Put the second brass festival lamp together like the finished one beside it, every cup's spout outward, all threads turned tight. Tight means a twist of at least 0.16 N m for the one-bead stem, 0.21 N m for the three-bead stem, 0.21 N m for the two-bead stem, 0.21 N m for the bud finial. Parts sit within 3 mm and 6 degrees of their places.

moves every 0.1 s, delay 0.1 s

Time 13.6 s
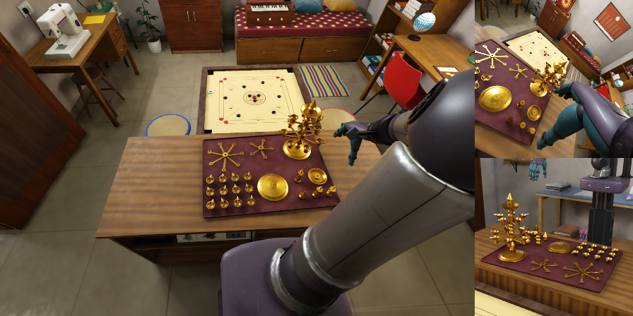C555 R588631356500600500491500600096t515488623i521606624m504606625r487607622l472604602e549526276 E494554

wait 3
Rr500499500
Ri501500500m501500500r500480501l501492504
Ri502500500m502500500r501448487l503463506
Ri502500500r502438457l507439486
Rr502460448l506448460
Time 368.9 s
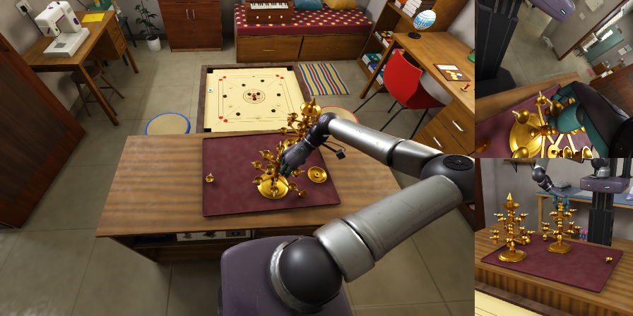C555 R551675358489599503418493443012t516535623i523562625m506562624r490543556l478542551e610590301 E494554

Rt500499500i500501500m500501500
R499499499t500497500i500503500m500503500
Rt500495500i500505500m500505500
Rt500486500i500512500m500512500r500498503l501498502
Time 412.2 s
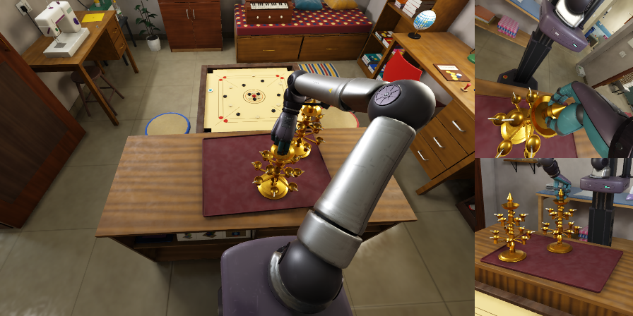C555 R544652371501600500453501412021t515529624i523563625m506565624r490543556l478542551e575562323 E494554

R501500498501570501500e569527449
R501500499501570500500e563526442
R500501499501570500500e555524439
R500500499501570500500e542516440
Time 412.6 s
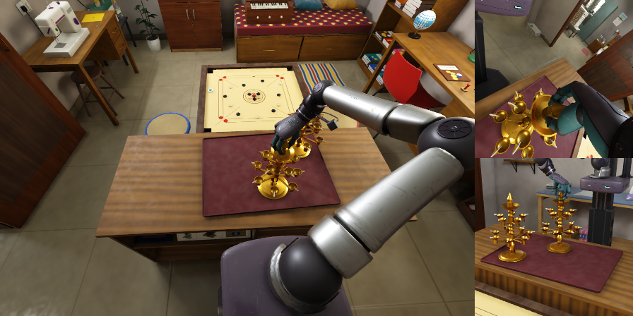C555 R544652371501600499404501473021t514529624i523564625m506565624r490543556l478542551e598570308 E494554

R500500499502570501500t504521493
R500500499502569501500
R499500499502568500500
R499501498501563500500
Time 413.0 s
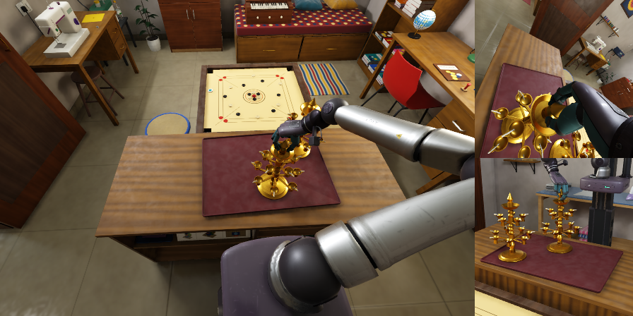C555 R544652371501600499414501550021t515529624i524564625m506565624r490543556l478542551e606569290 E494554

R499502498501558500500
R500501499501548500500
R501500499502531500500
R501499499
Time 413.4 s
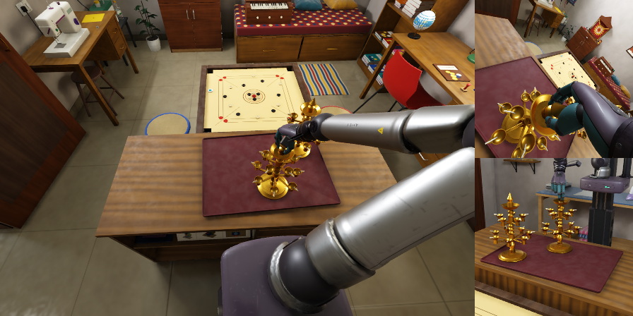C555 R544653371500600499461501592020t515529624i523564625m506565624r490543556l478542551e583542287 E494554

R501500499501505499500
hold
hold
hold
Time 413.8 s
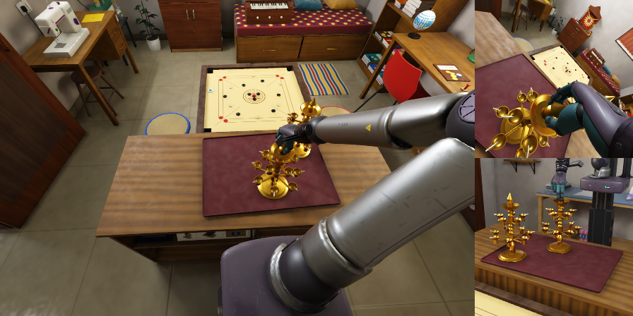C555 R544652371500600500468500595021t516529624i524564625m506565624r490543556l478542551e573537288 E494554

R500499499
hold
hold
hold
R500499499
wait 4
R500500499500502500500t501512497i499494499m500494499
R501501499500503500500t500501500i500499500m500499500
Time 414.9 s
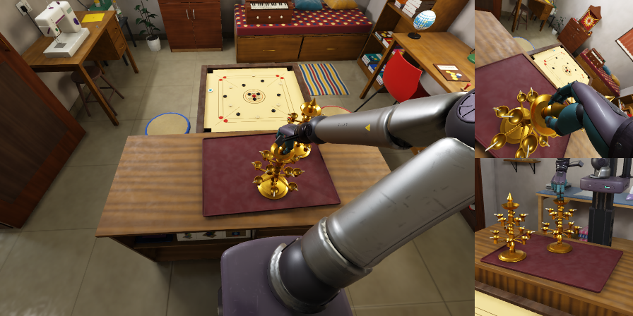C555 R544652371500600500468501595021t516529624i524564625m506565625r490543556l478542551e573537288 E494554

R501501499500502500500t500498500i500502500m500502500
R500501499500496500500t500496500i500504500m500504500
R500502498500480500500t500494500i500506500m500506500r500499502l500499501
R500501499500463500500i500506500m500505500r500498504l500498504e580552491
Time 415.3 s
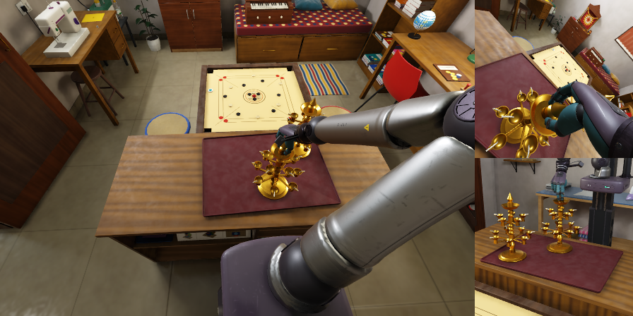C555 R544653371501600499467501595028t515525624i524567625m506568625r490543556l478542551e573536288 E494554

R502499500500449501500r500497505l501497504
R503496501501441501500t500499500r500499506l501499505
R503496501501435501500
R501498500501432501500r500501503l501500503
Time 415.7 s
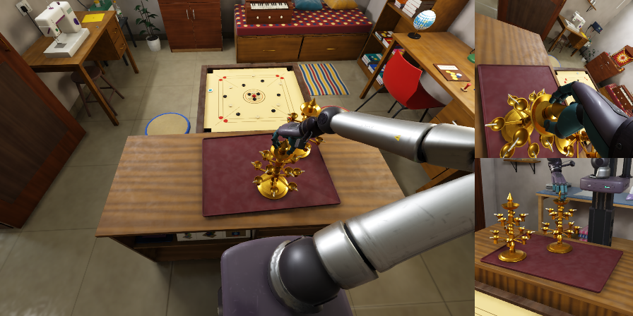C555 R544653371501600499421501561036t515521624i524572625m506572625r490540562l478539556e599557287 E494554

R500499500500429501500r500500502l500500502
R499500499499428500500r500500502l500500502
R498500499499428500500
R498500498499428500500e473529561
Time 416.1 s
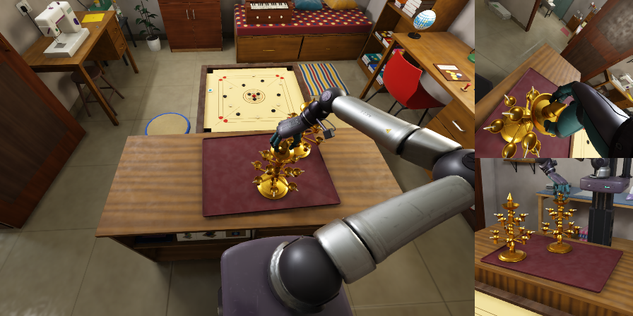C555 R544653371501600501401501485036t515521624i524572625m506572625r490541565l478539559e609582299 E494554

R498500498499428500500
R498499498499428499500r500499500
R498499499500428499500e458497546
R497498499500428499500e451474538
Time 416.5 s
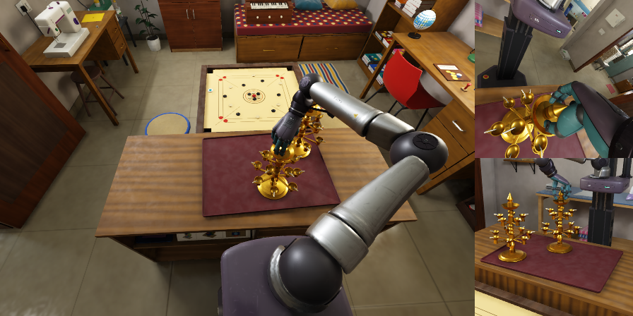C555 R545653371499600501445500417036t515521624i524572625m506572625r490540566l478539559e600590317 E494554

R497498499500427499500e445452528
R498498499500427498500e441438517
R499498499500428498500e440433506
R500497499500428499500e451442497
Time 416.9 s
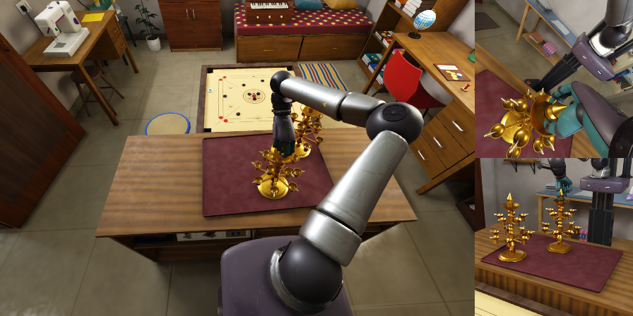C555 R544653371499600501525501403036t515521624i524572625m506572625r490540566l478539559e584578327 E494554

R500497499500428499500
R500498498500428500500
R501499499500428500500
R501499499500429499500
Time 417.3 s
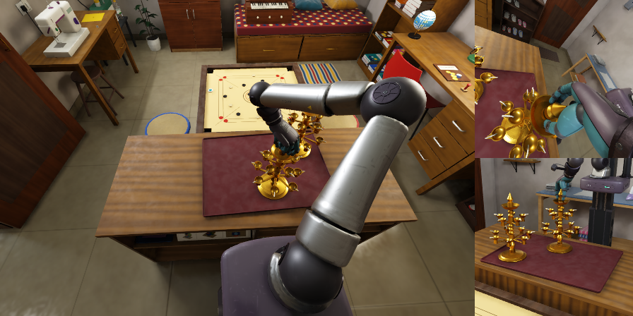C555 R544653371499600501589501454036t515521624i524572625m506572625r490540566l478539559e572562325 E494554

R500499499500429499500e517479467
R499499498500428499500
R500499498500428500500
R500499498500428500500e536488449
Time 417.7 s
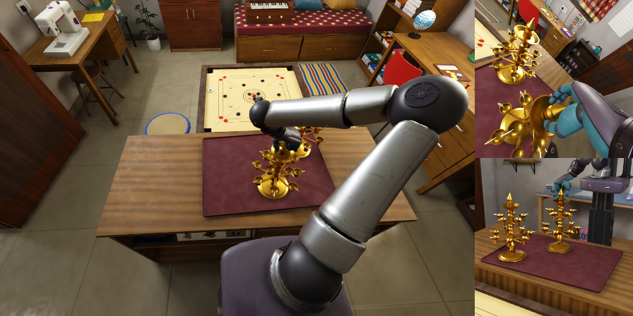C555 R544652371500600500594501535036t515521624i524572625m506572625r490540566l478539559e577554315 E494554

R500499498500429500500t500509500i500492500m500491500
R500499498500429500500t500512500i500489500m500489500e544504444
R500499499501437500500t500511500i500489500m500490500
R501498499502458501500t500503499i500501500m500500499
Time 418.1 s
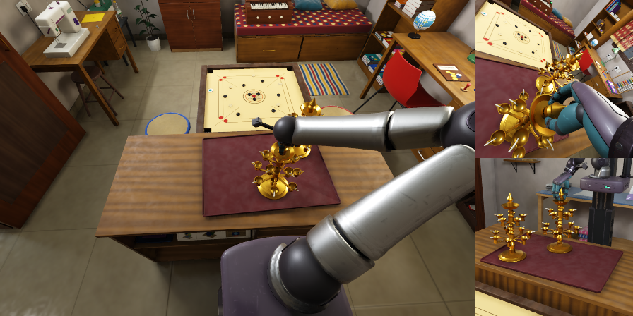C555 R544653371501600498538502593023t516527625i524565626m506565626r490540566l478539559e589551298 E494554

Rt500512496i499498498m500497497r500501498l501500498
Rt500520493i498493497m500492496r500500497
Rt500519493i498491497m500491496r500500497l501500497
Rt500520493i498489497m500488496r500500497
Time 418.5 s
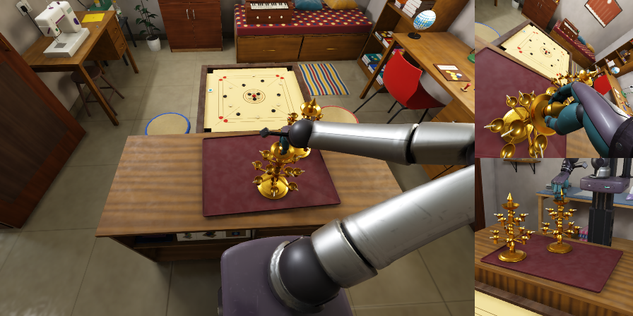C555 R544653371500600500511500599021t517530624i524566625m506566625r490540564l479539557e595553289 E494554

R501499501500509500500r500500497l500500498
R500499500500530500500r500500497l500500498
R500499500500550500500t499521493m499490496r500500497l500501498e471492539
R500499500500564500500
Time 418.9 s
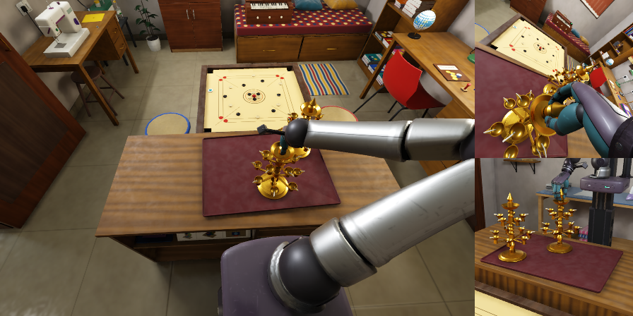C555 R544653371500600499529501596021t516529624i523565625m507565625r490540560l479540555e593553291 E494554

R501499500500569499500r500501498l500501498
R501499499500570499500e462509554
R501499499500571499500
R501499498499571499500t502522493i499492498r500501498l500501498
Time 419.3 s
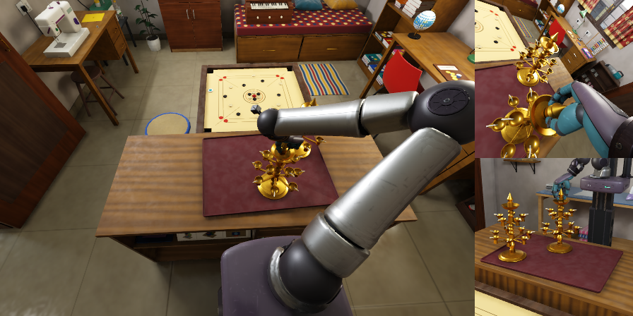C555 R544653372499600500588501547021t514529624i523564625m506565625r490541558l478541552e582552308 E494554

R501499498499571499500
R501499498499570500500e484523533
R501499498499570500500t503522493r499502499
R501499498499570500500
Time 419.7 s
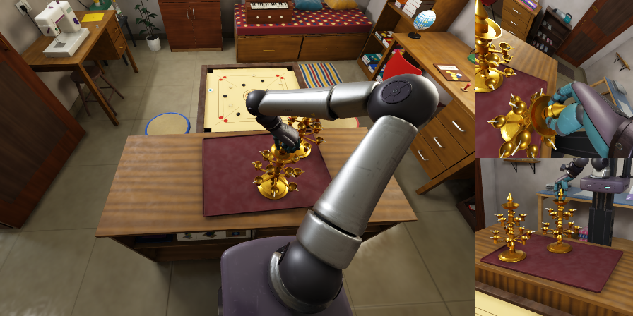C555 R544653371500600501595501468021t514529624i523564625m506565625r490542556l478542551e573558321 E494554

R501499498499570500500
R500499498500570500500
R500499498500570500500
R500499498500570501500
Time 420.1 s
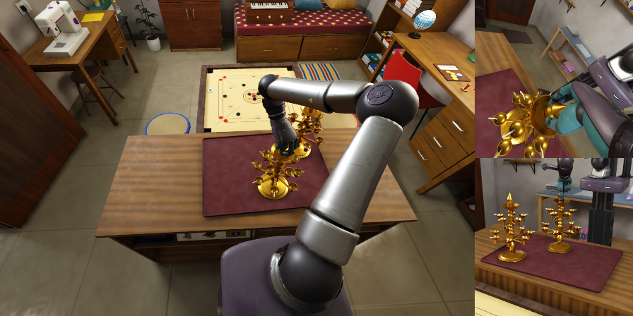C555 R544653371500600501541501409021t514529624i523564625m506565625r490543556l478542551e572565327 E494554

R500499499500570501500e527509488
R500499499500570501500e543516480
R500500499500570500500e557526471
R500500499500570500500e566535461
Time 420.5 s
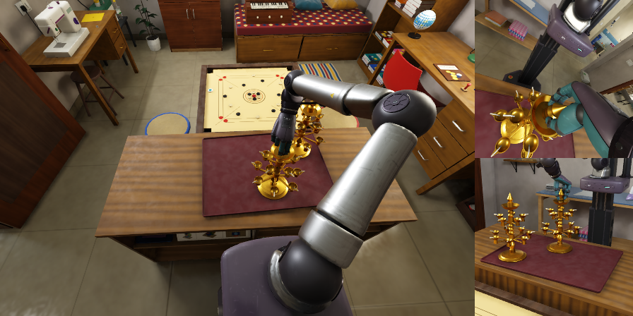C555 R544653371501600501462501407021t514529624i523564625m506565625r490543556l478542551e581568324 E494554

R500500499500570501500e566538452
R500499499500571501500e562540445
R500499499501571501500e550525441
R500499499501571500500e537509440
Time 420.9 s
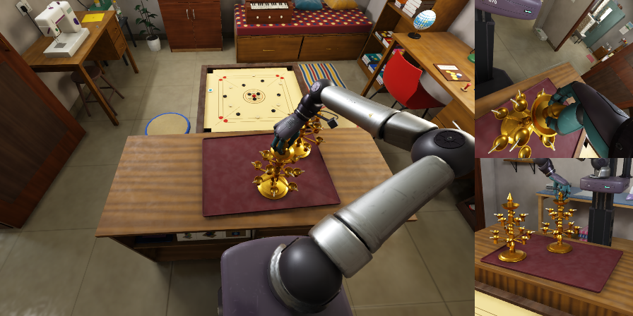C555 R544653371501600500407501464021t514529624i523564625m506565625r490543556l478542551e602580309 E494554

R499499500501570500500
R499499500501570500500
R499499500501567500500
R499499499501560500500
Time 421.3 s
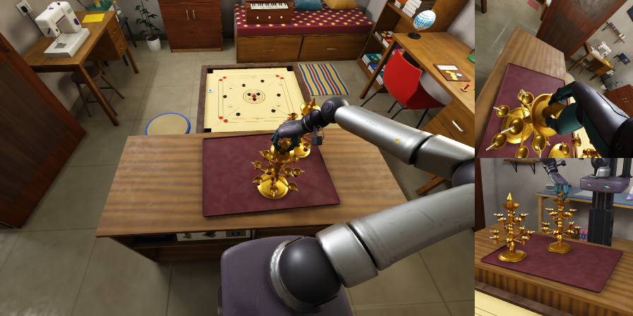C555 R544653371501600499410501543021t515529624i524565625m506566625r490543556l478542551e610577291 E494554

R499500499501552500500
R500500500501543500500
R500499500501528500500
hold
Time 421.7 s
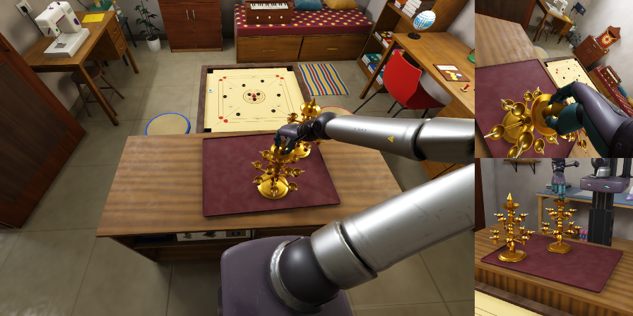C555 R544653371501600499449501586021t515529624i524564625m506566625r490543556l478542551e593550286 E494554

R501499500
hold
hold
R501499500500502500500t502519494
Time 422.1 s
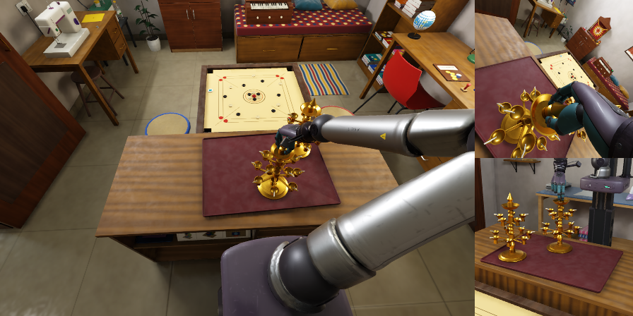C555 R544653371500600499456501590021t515529624i524564625m506565625r490543556l478542551e585544287 E494554

R501499500500503500500t501509498i500496499m500495499
R501499500500502500500t500499500i500501500m500501500
R500499500500496500500t500498500i500503500m500503500
R500500500500480500500t500496500i499505500m500505500e539532496
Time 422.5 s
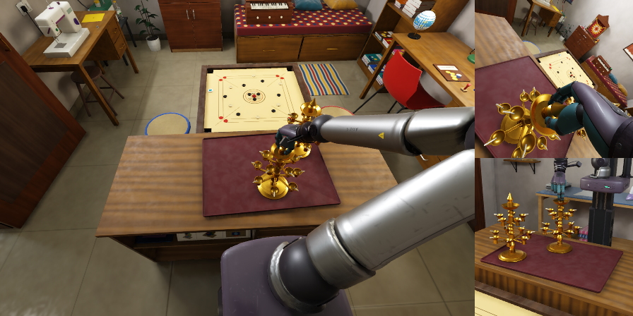C555 R544653371500600499458501591024t515527624i524565625m506567625r490543556l478542551e584543287 E494554

R500500499500464500500t500494500i500506500m500506500r500499502l500499501
R501499499500450500500t499494500m500504500r500498506l501498505
R502498500501441501500t500497500r500499504l500499504
R501498500501435501500r501497504l500500504
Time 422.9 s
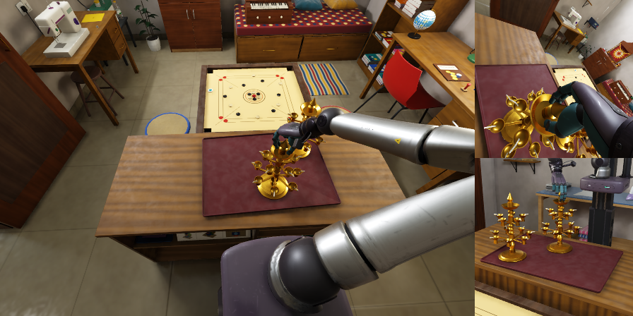C555 R544653371501600499425501566036t515521624i524572625m506572625r490541559l478540554e600557286 E494554

R500499500500432501500r500498504l501499504
R499500499500431500500
R498500499500431500500r500500502l501499503
R498500498500430500500r500501502
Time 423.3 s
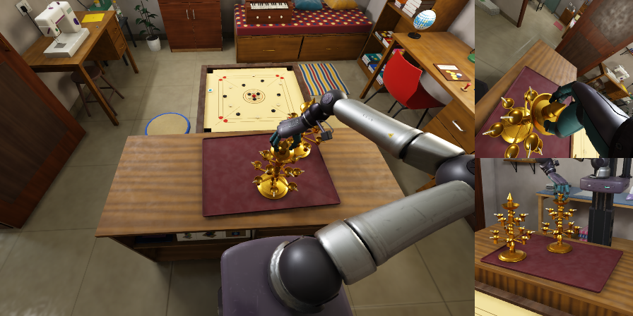C555 R544653371500600501400500495036t515521624i524572625m506573625r490539564l479539558e610584297 E494554

R498499498499430499500
R498499498499430499500
R498498499499430499500
R498499499500431499500e457488542
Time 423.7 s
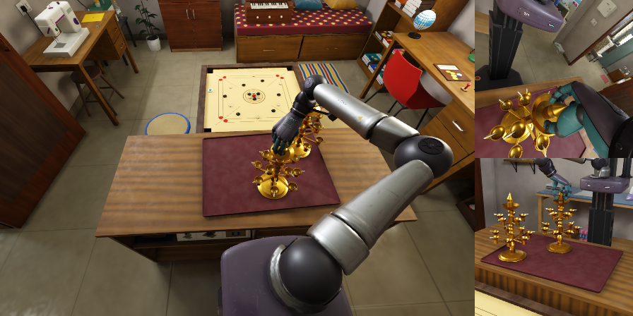C555 R544653371499600501435500424036t515521624i524572625m506573625r490540566l479539559e602591315 E494554

R498499499500431499500e452466533
R499498499500431498500e446445523
R499497499500430498500e442434513
R499497499500430499500e445436503
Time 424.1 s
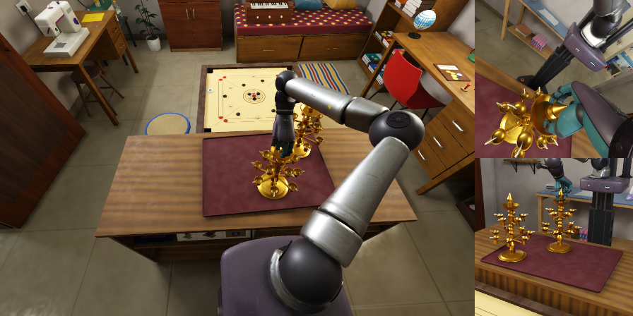C555 R544653371499600501509501400036t515521624i524572625m506573625r490540566l479539559e588583326 E494554

R500498499500430500500e455445495
R501498499500431500500
R501498499500431499500
R501499499500431499500
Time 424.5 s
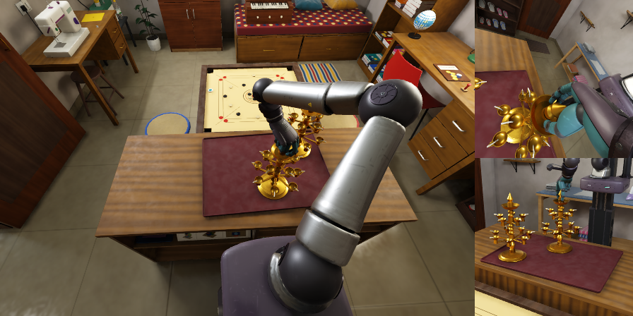C555 R544653371499600501578501438036t515521624i524572625m506573625r490540566l479539559e573564326 E494554

R500499499500431499500
R500499498500431500500
R500499498500431500500e523481462
R500499498500431500500
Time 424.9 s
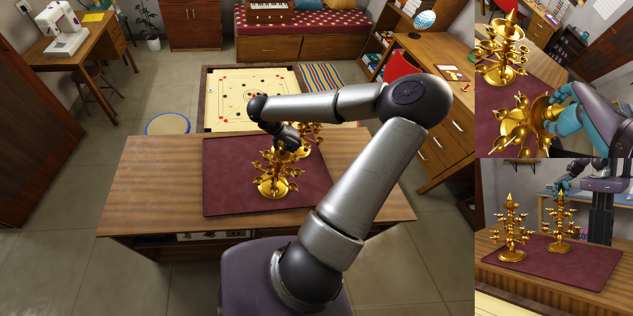C555 R544653371499600500599501513036t515521624i524572625m506573625r490540566l479539559e574556318 E494554

R500499498500431500500
R500499499500431500500t500511500i500490500m501490500e538494448
R500500498500431500500t500512500i500488500m501488500
R500499499501441500500t500506500i500495500m500495500
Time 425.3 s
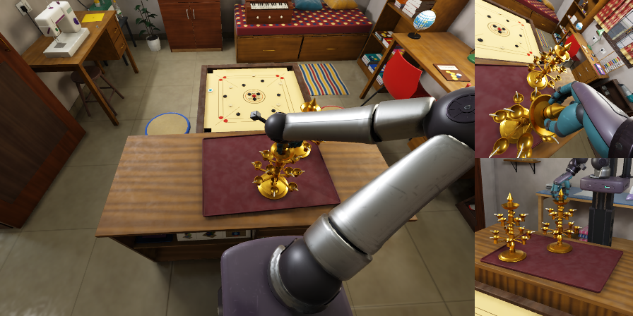C555 R544653371500600499559501581026t515526625i524567626m506567625r490540566l479539559e584551303 E494554

R501498499502462500500t500505498i499500499m500500499l500500499
R500499499t500514495i498496498m499497497r500500497l500500498
R500499500501495501500t501521492i498490496m499492495l501500497
Rt500517494i499491497m500493496r500500497
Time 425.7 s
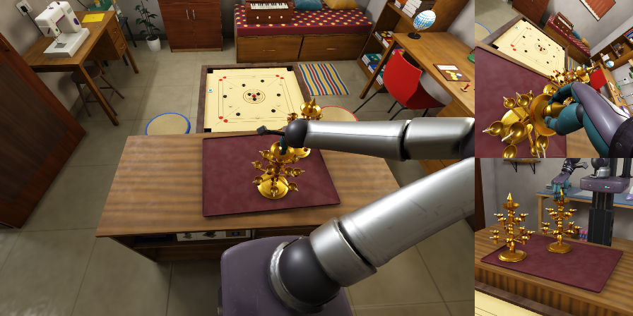C555 R544653371501600500519500598022t516529624i523566625m506566625r490540564l479539558e593552291 E494554

Rt499512496i499494498m500495498r500500497l501501497
R501498500500511501500t499513496e497501507
R500499500500532500500t499516495i499493498m500494498r500500497l500500498
R500499500500552500500t500518495i499492498m500493498r500501497l500500498
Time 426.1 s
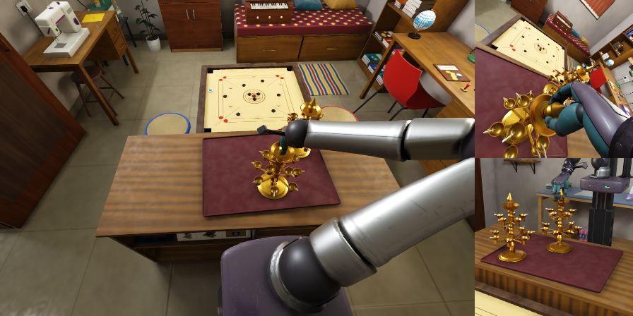C555 R544653371500600500525500597022t515528624i523565625m506566624r490540561l479540555e593552291 E494554

R500498500500564499500t501519494l500500498e463499550
R501498499500568499500r500501498l500501498
R501498499500570499500r500501498
R501499499500570499500
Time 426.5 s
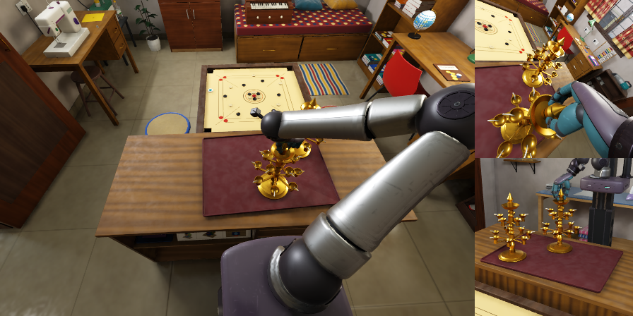C555 R544653372499600500582501558022t514528624i523564625m506565624r490541558l479540552e583552306 E494554

R501499498499570499500e474520543
R501499498499570499500m500492497r499501499l500501499
R501499498499570500500
R501499498499570500500
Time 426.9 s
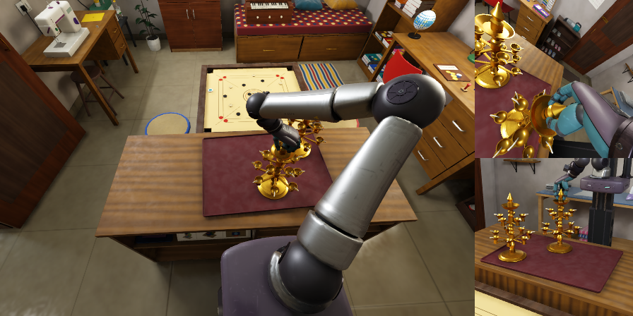C555 R544653371499600500598501481021t513528624i523564625m506566624r490542556l478541551e574557320 E494554

R500499498499570500500
R500499498499570500500e504521514
R500499498500570500500t504519494r500501500
R500499498500570500500
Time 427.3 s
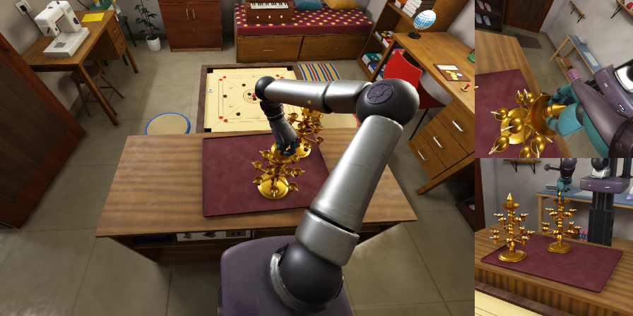C555 R544653371500600500554500416021t513529623i524564625m506566625r490542556l478542551e572564327 E494554

R500499499500569500500
R500499499500569500500e527506486
R500499499500569501500e543514478
R500499499500569501500e558525468
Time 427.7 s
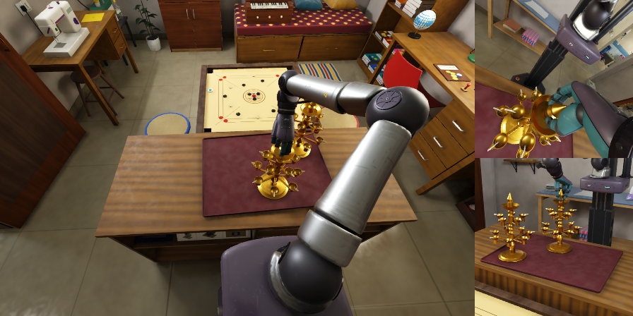C555 R544653371501600501476501403021t514529623i524565625m506566624r490543556l478542551e578567325 E494554

R501499499500569501500e566534459
R500499499500569500500e566538451
R500499499500569500500e561538444
R500499499500570500500e551530441
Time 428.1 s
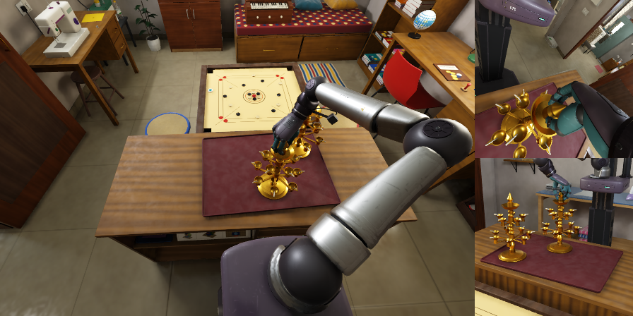C555 R544653371501600500414501449021t514529623i524565625m506566624r490543556l478542551e597577313 E494554

R500498499501570500500e535508440
R500498500501569500500
R499499499501569500500i499491497
R499499499501566500500
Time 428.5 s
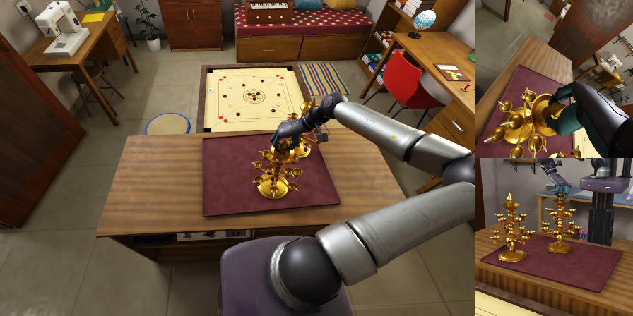C555 R544653371501600499404501527021t515529623i524565625m506566625r490543556l478542551e610581294 E494554

R499499499501559500500
R499499499501552500500e430412494
R500499499501541500500
R500498500501526500500
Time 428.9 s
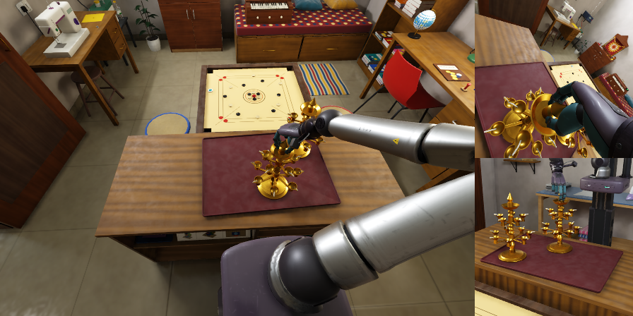C555 R544653371500600499442501582021t515529623i524565625m506566624r490543556l478542551e598555286 E494554

hold
hold
hold
hold
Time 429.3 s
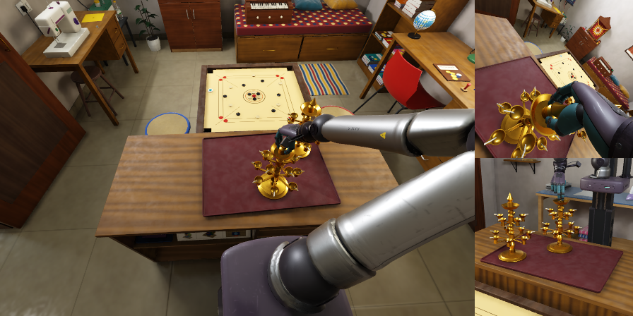C555 R544653371500600499456501590021t515529624i524565625m506566624r490543556l478542551e585543287 E494554

R500498500501502500500t501510498i499495499m500495499
R500498500501503500500t500501500i500499500m500499500
R500498500500501500500t500498500i500502500m500502500
R500499499500495499500t500497500i500504500m500504500
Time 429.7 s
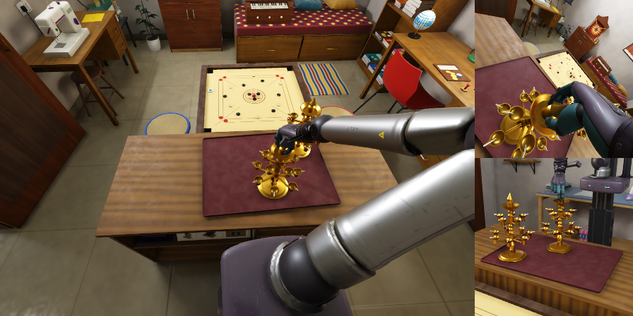C555 R544653371500600500458500591024t514527624i525565625m506566625r490543556l478542551e584543287 E494554

R500500499499479499500t500497500i500505500m500505500e541532497
R500500499500463500500i500503500m500503500
R501499499500449501500t500498500i500502500r500499502l500499501
R502498500501440501500t500498500i500502500m500501500r500497503l500498504
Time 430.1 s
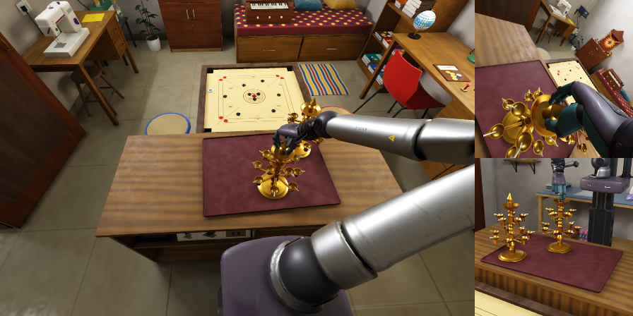C555 R544653371501600499436501577031t514524624i524570625m506571625r490543556l478542551e594551286 E494554

R502499499501434501500r500497503l500499503
R500500499500432500500i499501500r500499506
R499500499500431500500t501499500l501500502
R498500499499430500500
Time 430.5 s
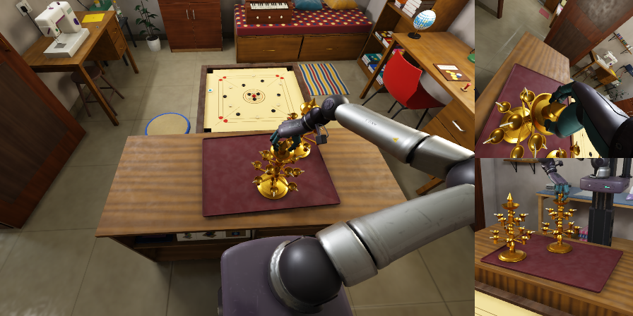C555 R544653372501600500401501513034t514522624i524572625m506572625r490540562l478540554e611580293 E494554

R498499499499430500500r500500502
R498499498499430500500r500500502l500500502
R498499498500430499500r500500502e461503553
R498499498500430499500i500501500l500500502
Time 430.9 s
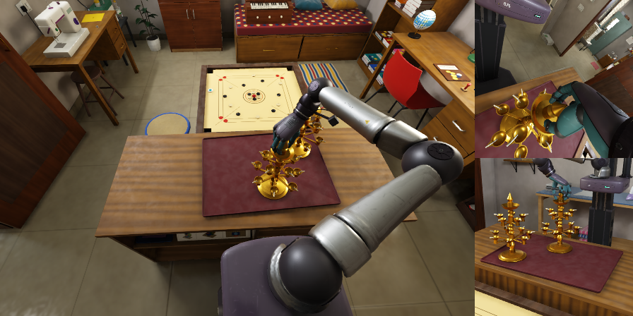C555 R544653371500600501422500437035t515522624i523572625m506572625r490540565l478540557e605591311 E494554

R498499499500431499500e456484541
R498499499499431499500e451466533
R499498499500431498500l500500501e446446523
R499498499500430498500e442435512
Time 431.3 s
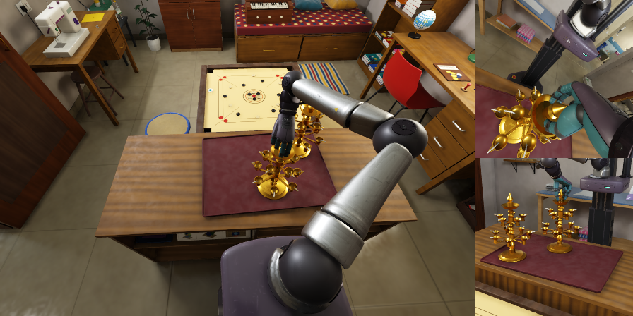C555 R544654371499600501491500400035t515522624i524572625m506572625r490540566l478540558e591588325 E494554

R499497499500430499500e445437503
R500497499500431499500l501499501e456446494
R501498499500431500500
R501499499500431500500
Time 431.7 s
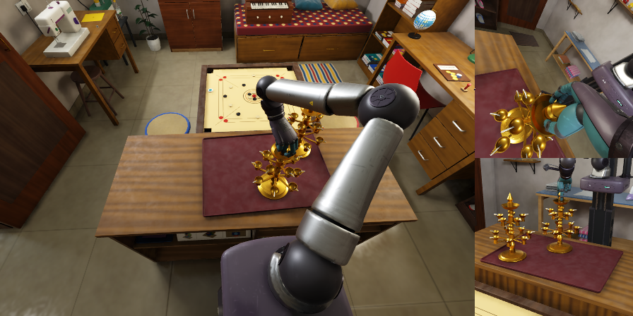C555 R544653371500600501566501425035t515522624i524573625m506572625r490540566l479539560e574567327 E494554

R501499499500431500500
R500499499500431499500
R500499498500431499500
R500499498500431499500e523480462
